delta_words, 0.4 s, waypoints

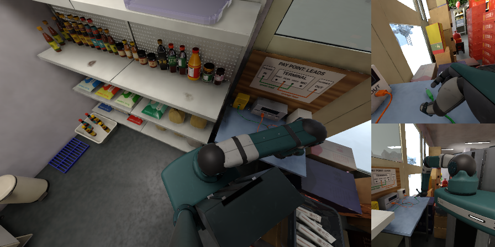R 757 820 314, 48 55 69, 82 0 -57, 27, tips 15 17 125, 15 76 126, 6 43 74. Base. Camera 867, 0 86 51, 100 0 0

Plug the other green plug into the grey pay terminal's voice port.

R right 24 down 15 away 3 tipnear 1 tipleft 4 open 1t500500500i500500500m500500500 B500500500
